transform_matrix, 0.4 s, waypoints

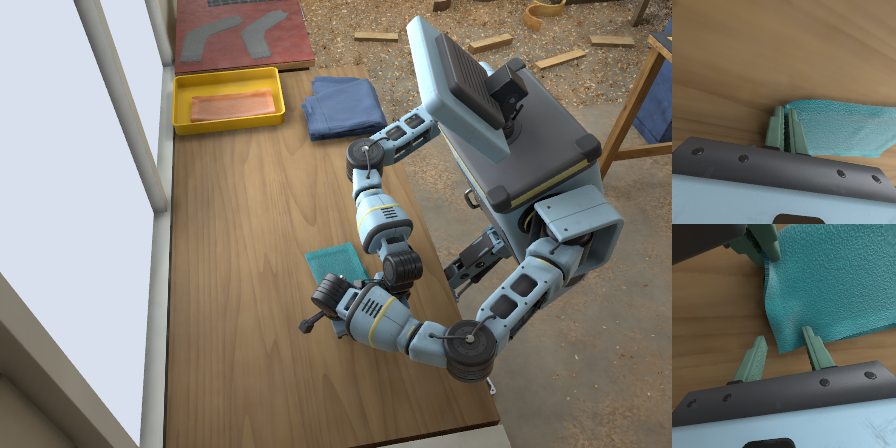R 429 151 20, 16 -5 -99, 2 -100 5, 48. L 526 150 25, -20 -16 -97, 4 -99 16, 4. Base. Camera 745 812 1198, -19 -63 -75, -96 29 0
right matrix: 0.986 0.019 0.164 0.429 0.027 -0.999 -0.045 0.151 0.163 0.049 -0.985 0.020; gripper: 0.048
left matrix: 0.979 0.036 -0.198 0.526 0.003 -0.986 -0.164 0.150 -0.202 0.160 -0.966 0.025; gripper: 0.004
base: 0.000 0.000 0.000

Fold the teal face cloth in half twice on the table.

right matrix: 0.986 0.019 0.165 0.430 0.027 -0.999 -0.046 0.151 0.164 0.050 -0.985 0.012
left matrix: 0.979 0.036 -0.198 0.526 0.003 -0.986 -0.166 0.150 -0.202 0.162 -0.966 0.025; gripper: 0.003
